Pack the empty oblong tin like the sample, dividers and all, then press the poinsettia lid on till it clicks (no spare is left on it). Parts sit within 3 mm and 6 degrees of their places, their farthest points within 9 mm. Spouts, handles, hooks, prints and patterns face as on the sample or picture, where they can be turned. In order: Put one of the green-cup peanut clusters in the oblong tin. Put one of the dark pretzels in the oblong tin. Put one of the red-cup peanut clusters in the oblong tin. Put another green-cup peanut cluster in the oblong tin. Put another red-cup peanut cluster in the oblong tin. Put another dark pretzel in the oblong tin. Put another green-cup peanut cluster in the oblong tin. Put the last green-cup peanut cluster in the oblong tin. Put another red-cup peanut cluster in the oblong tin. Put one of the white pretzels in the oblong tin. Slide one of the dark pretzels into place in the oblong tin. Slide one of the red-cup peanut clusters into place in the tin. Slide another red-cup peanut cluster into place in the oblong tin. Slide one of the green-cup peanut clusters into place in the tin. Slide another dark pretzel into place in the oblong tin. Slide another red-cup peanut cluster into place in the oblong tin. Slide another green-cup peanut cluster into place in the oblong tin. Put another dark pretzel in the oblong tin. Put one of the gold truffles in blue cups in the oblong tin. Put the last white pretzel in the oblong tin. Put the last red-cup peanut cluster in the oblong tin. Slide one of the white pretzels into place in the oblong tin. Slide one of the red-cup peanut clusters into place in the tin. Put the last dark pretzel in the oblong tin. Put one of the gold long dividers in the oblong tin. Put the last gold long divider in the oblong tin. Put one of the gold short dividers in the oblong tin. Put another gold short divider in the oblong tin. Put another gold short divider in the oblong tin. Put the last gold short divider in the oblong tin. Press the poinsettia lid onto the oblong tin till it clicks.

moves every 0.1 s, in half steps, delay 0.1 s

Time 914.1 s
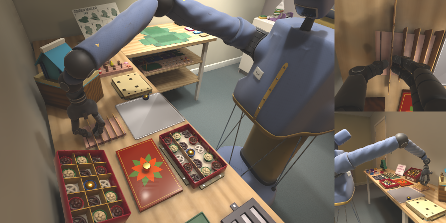C540 R426661397506600503585493552007t500485676i515514678m485514678e496544473

hold
Rt500504500i500495500m500496500
hold
Rt500504500i500495500m500496500
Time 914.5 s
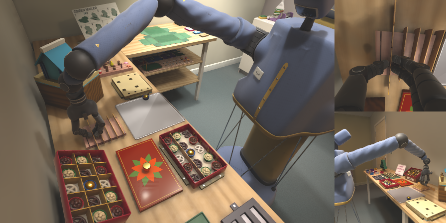C540 R426661397506600503585493552003t500486676i515512678m485512678e496544472

Rt500504500i500499500m500496500
R503492501t500501500i500499500m500501500
R503482501t500507497i500493497m500495498
R504462500t500513493i500488494m500490495
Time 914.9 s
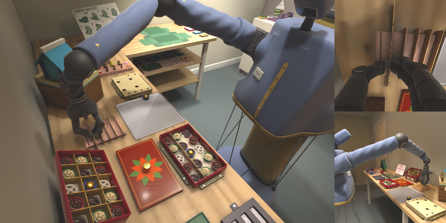C540 R426661397506600503585493552000t500488677i515511679m485511678e496544473

R503440498t500518491i500484493m500486494
R514434496
R536450493m500486494
R567474490
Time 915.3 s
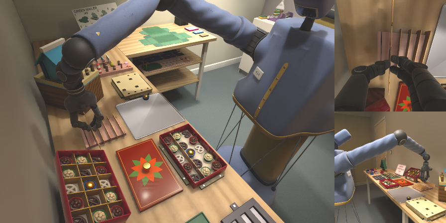C540 R428650396506600503585493552000t500490676i515509678m485509677e499539473

R599490484
R620498480
R631500478
R631500478e502486525
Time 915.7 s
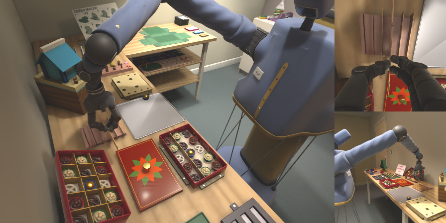C540 R448648393506600503585494552000t500490676i515509678m485509677e499533481

R632500477
R632500477
R632502477
R632502477
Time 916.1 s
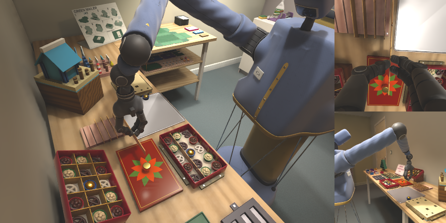C540 R475649388506600503586494551000t500490676i515509678m485509677e500529487

R632502477e504498488
R632500477
R631500475
R631502475501500497500
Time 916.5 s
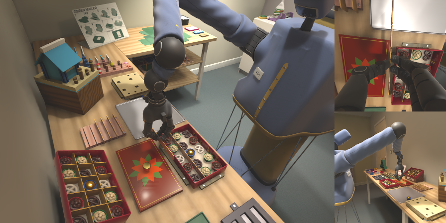C540 R502649384506600503586494551000t500490676i515509678m485509677e501528485

R632502477e507502462
R629502479e509500459
R622502479e508504457
R598502482e505508463
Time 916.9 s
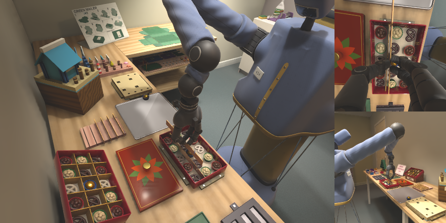C540 R529650379506600503586493551000t500490676i515509678m485509677e503527478

R563500488
R532500494
R513500499
hold
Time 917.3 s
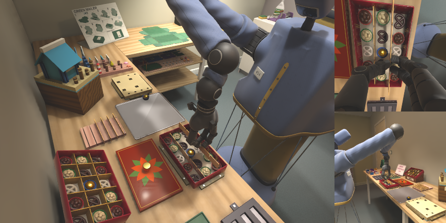C540 R540650377506600503586493551000t500490676i515509678m485509677e504528472

hold
hold
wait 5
R502500499501502502500
R502502499504504502500
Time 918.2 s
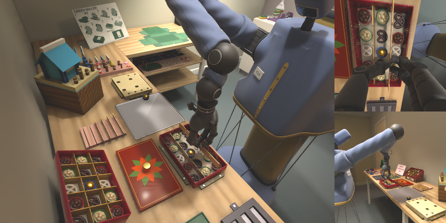C540 R540650377507600503585492551000t500490676i515509678m485509677e504528472

R502506499505504504500
R502508499
R502508499504500502500
R502506499
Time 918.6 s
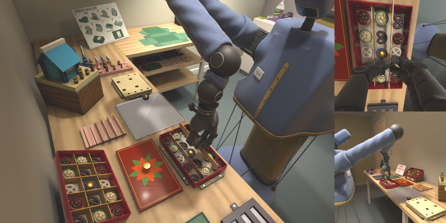C540 R540652377505600505587493549000t500490676i515509678m485509677e505528470

R503504498
R504504495
R503504498497500499500
R502506499
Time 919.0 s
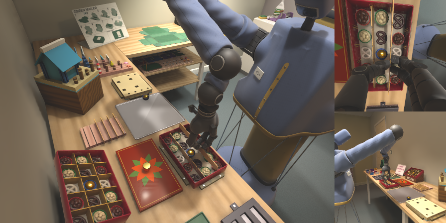C540 R540653377505600507587492549000t500490676i515509678m485509677e505529468

R501506502496500498500
R503508501496500498500
R500508500
R500508500
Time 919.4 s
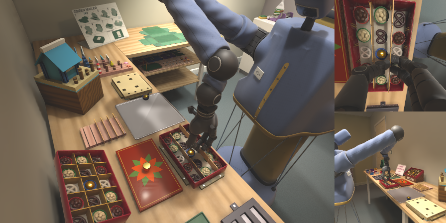C540 R540655377506600504587493550000t500490676i515508678m485509677e503531470

R502508499
R503510501
R503510501
R502510499
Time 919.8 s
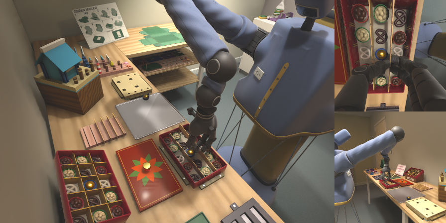C540 R540657377506600504587493549000t500490676i515508677m485509678e503532470

R502506499
R502504499
R503498501
hold
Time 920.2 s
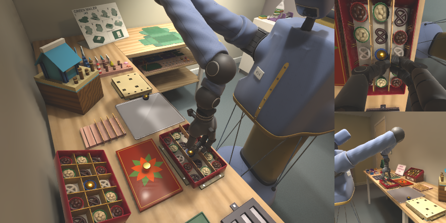C540 R540658377506600504587493549000t500490676i515508677m485509678e502533469

hold
hold
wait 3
R504498500
R504498500497502499500
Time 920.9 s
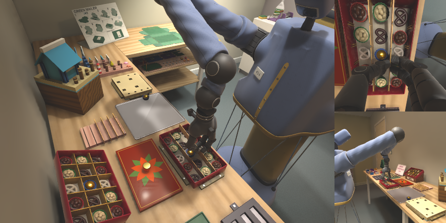C540 R540658377506600504587493549000t500490676i515508677m485509678e502533470

hold
R502498499496500498500t500516492i500487494m500485493
R502498499495500496500
R502498499495500496500
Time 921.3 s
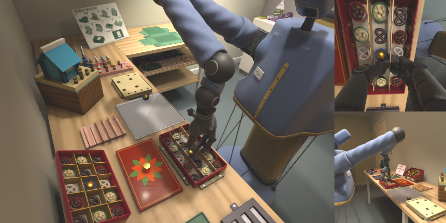C540 R540658377507600502587493549000t500490676i515508677m485509678e502533471

R502498499496500498500
hold
hold
hold
R502500499497500499500
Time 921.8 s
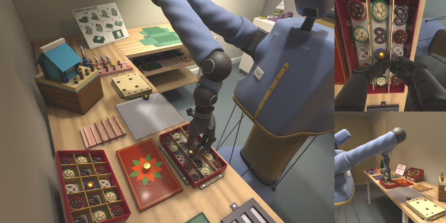C540 R540658377508600500587493549000t500490676i515508678m485509677e500535473

R501500502496500498500
R501500502496500498500
R503500501496500498500
hold
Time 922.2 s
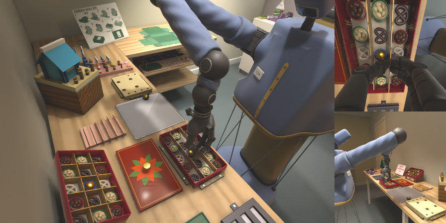C540 R540658377510600498587493549000t500490676i515508678m485509677e499536476

R503498498
hold
hold
R502498499504500502500t500508497i500493498m500492497
R502498499508500505500t500501500i500499500m500499500
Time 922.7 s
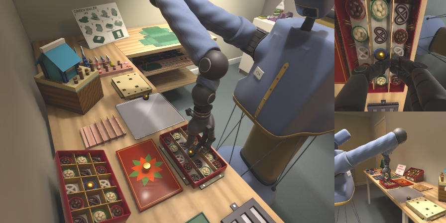C540 R540658377510599497587493549000t500490676i515508678m485509677e498537477

R503496498508498505500t500499500i500501500m500501500
R503492498508498505500t500498499i500502499m500503499
R502474499505500504500t500498499i500502499m500503499
R505458497504500502500m500502500
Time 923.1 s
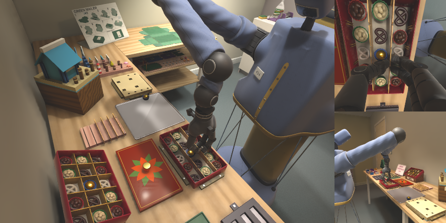C540 R540658377508600502586492550000t500488676i515510678m485511678e501534472

R518454495502500499500t500499500i500501500
R540464491502500496500i500502500
R574480486506500491500t500499501m500501501e513496465
R603492479509500487500t500498501e514506448
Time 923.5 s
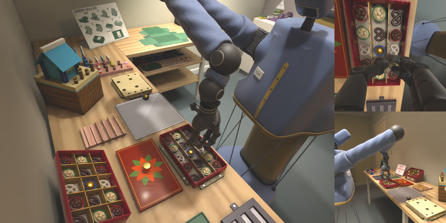C540 R542651377508600503586492550003t500486676i515512678m485513678e504530471

R615496476507500486500i500501501m500501500
R606498480506500487500
R574498486505500490500
R544498491
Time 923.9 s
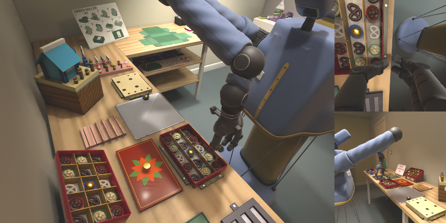C540 R565649372516598509585482549007t500485676i515514678m485514678e507531460

R518498495
hold
hold
hold
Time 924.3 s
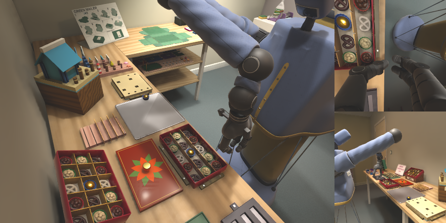C540 R571649371519598510585479549007t500485677i515514678m485514678e507533456

Rt500491500i500509500m500508500
Rt500483500i500517500m500517500
Rt500476500i500521500m500522500
Rt500474500i500524500m500525500
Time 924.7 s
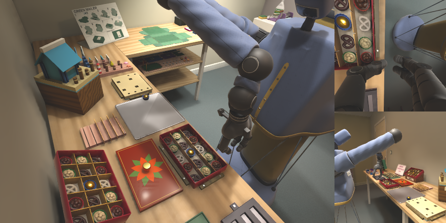C540 R571649371519598510585479549022t500477677i515521678m485521678e507533456

Rt500473500i500528500m500528500
Rt500473500i500530500m500529500
Rt500474500i500530500m500529500
Rt500474500i500525499m500523500
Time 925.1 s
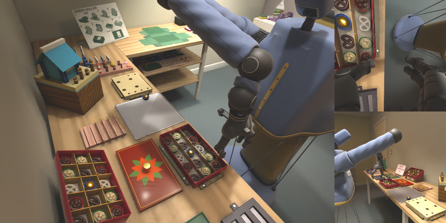C540 R571649371519598510585479549087t500444677i515553679m485553679e507533456

Rt500473499i500527499m500524500
Rt500474495i500523496m500524496
Rt500476491i500528489m500529489
Rt500478486i500527485m500529484
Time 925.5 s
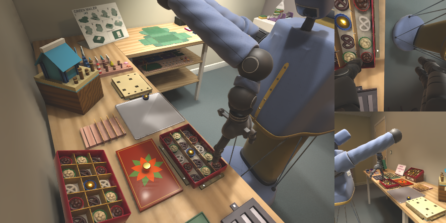C540 R571649371519598510585479549152t500410676i515587678m485585678e507533456

Rt500481486i500525485m500525485
Rt500486489
Rt500491493
Rt500495496
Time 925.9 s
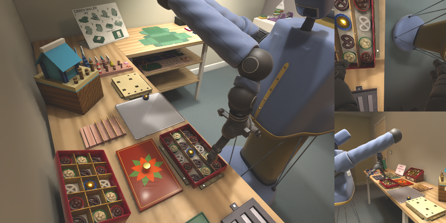C540 R571649371519598510585479549152t500386661i515616662m485616662e507533456

R502502499
R502510499
R502520499
R502526499
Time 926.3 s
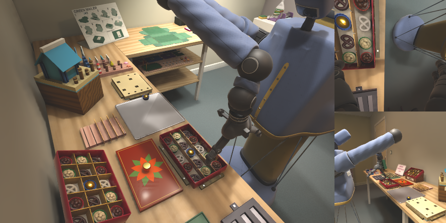C540 R571650371519598510585479549152t500381657i515618660m485618660e507534456

R503526498
R503526498
R503522498
R502516499
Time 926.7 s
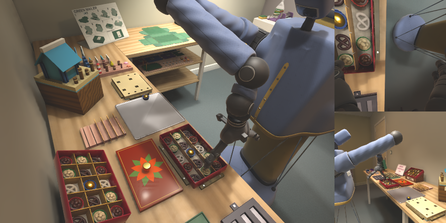C540 R571655371519598510585478549152t500381657i515618660m485618660e506538454

R502508499
hold
R503500501
hold
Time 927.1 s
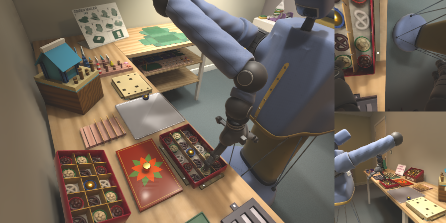C540 R571658371519598510585479549152t500381657i515618660m485618660e505539454

Rt500501500
hold
R503500498
R504500495
R504500495
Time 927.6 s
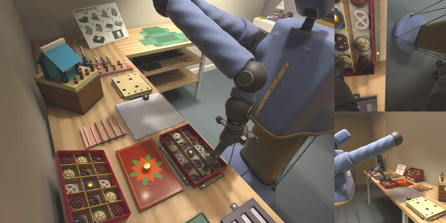C540 R571658371519598510585479549152t500381656i515618660m485618660e505539454

R504498495e502498499
R505492497e503494501
R507484500e500492504
R512478507e500490507
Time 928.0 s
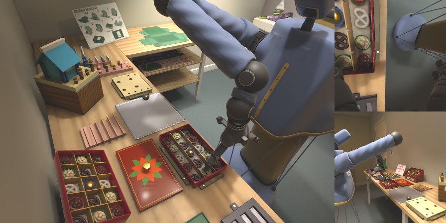C540 R571658370519598510585479549152t500381656i515618660m485618660e506538453

R525476517e499490510
R546484530e498496508
R556494535e496504505
R543502527e496508500
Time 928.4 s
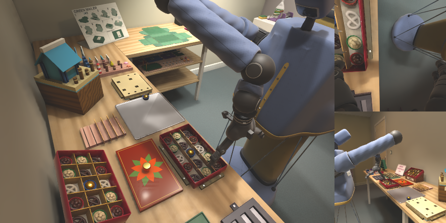C540 R578654375519598510585479549152t500381656i515618660m485618660e506536455

R526508514e494510499
R510516505e493514497
R506520501e494518494
R502516499e495514496
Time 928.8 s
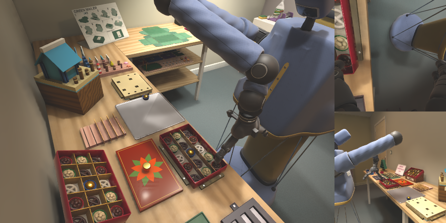C540 R582656378519598510585479549152t500381656i515618660m485618660e506538454

R502510499e498510497
R503502498e497506499
R504500495e497504499
Re497504499
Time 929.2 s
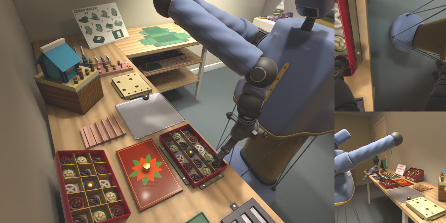C540 R582658377519598510585479549152t500381656i515618660m485618660e506539453

R501498494
R502488496
R501482502
R494478513
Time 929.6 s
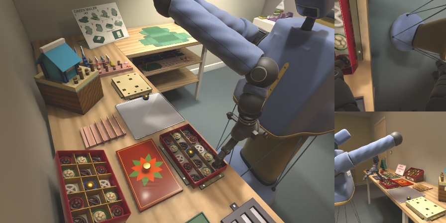C540 R582657377519598510585479549152t500381656i515618660m485618660e506539452

R482480531
R466486555
R455494574e471494585
R452498581e471494595
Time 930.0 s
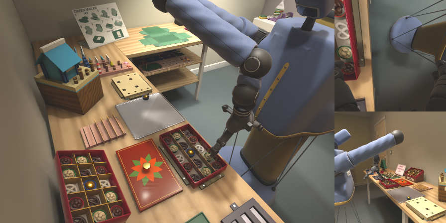C540 R579654383519598510585479549152t500381656i515618660m485618660e503537461

R458498572e474496588
R472498549e483500559
R486500526e491500530
hold
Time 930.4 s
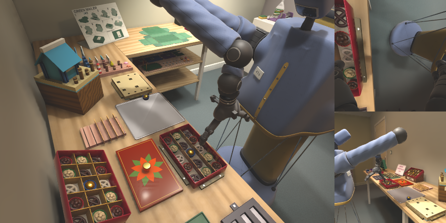C540 R570654398519598509585479549152t500381656i515618660m485618660e498536478

hold
R502498499
hold
hold
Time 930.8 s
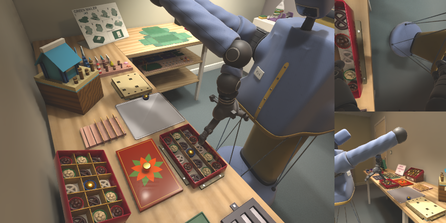C540 R569654399519598510585478549152t500381656i515618660m485618660e498536479

hold
R503504498
R503512498
R504526500
R503534501
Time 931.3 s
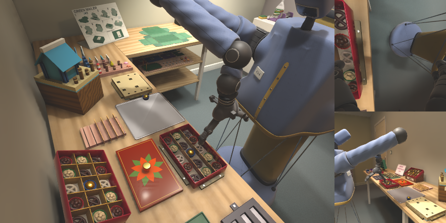C540 R569654399519598510585478549152t500381656i515618660m485618660e498537478

R503532501
R502524499
R503512498
hold
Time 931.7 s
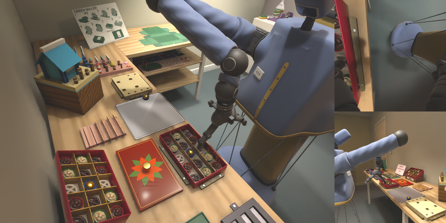C540 R569662399519598510585478549152t500381656i515618660m485618660e496541476

R505500497
R504500495
R504498495
R502490496t500500501
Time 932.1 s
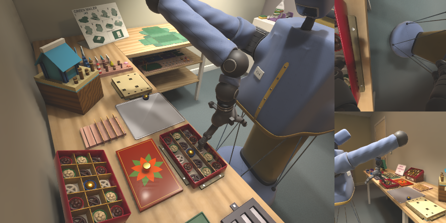C540 R570662399519598510585479549152t500381656i515618660m485618660e496542475

R502472499
R501454502
R491458508e505474530
R473472517e499480543
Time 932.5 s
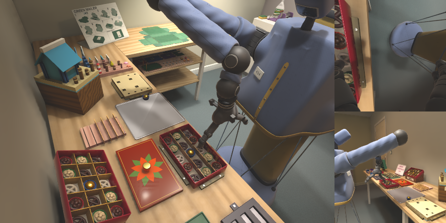C540 R569657398519598510585479549152t500381657i515618660m485618660e497539477

R448486534e492490565
R428494547e486498585
R417498556e487502591
R419498555e491500586
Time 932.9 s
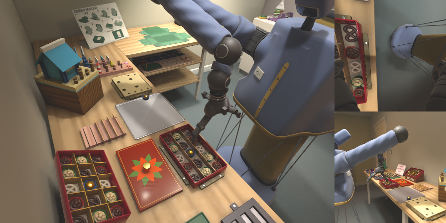C540 R562653403519598510585479549152t500381657i515618660m485618660e496536490

R435498544e496500564
R456502528e497502543
R479508511
R494516502
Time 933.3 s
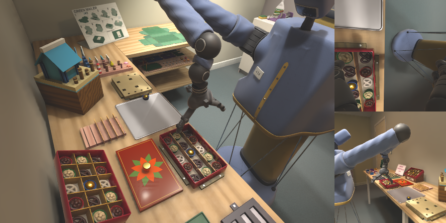C540 R546654415520598509585478549152t500381657i515618660m485618660e495536504

R502518499
R502516499
hold
R503502498
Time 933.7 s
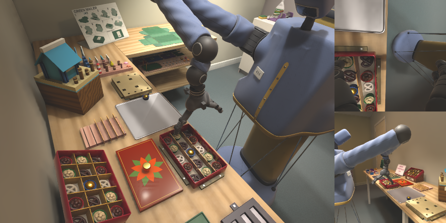C540 R544658415519598510585478549152t500381657i515618660m485618660e494538504

R507500496
R507500493t500501500
R506498494
R503492498t500501500
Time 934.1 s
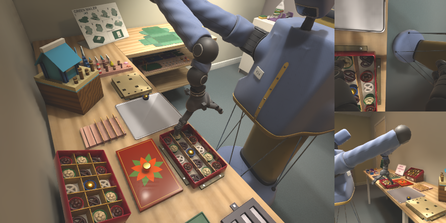C540 R545658414519598509585479549152t500381657i515618660m485618660e494538503

R503470501
R504450500
R503450498
R502464499
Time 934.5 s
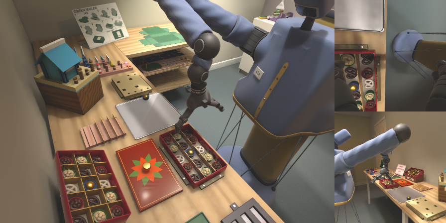C540 R545653414519598509585479549152t500382657i515618660m485618660e495535504

R502482499e506488506
R502492499
hold
hold
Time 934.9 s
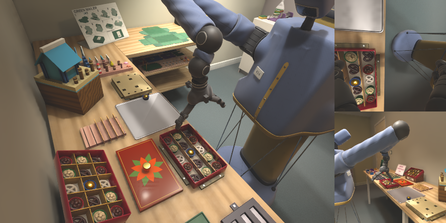C540 R545648414519598510585478549152t500382657i515618660m485618660e497532505

hold
Rt500509509i500494505m500495505
Rt500513512i500485510m500484510
Rt500518513i500484510
Rt500516510i500484509m500484509
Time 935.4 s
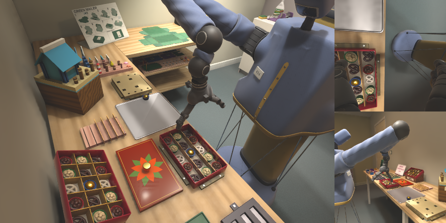C540 R545648414519598510585478549152t500388664i515613665m485613665e497532505

Rt500520511i500483508m500483508
Rt500521510i500483507m500483507
Rt500521509i500483506m500483506
Rt500522507i500483505m500483505
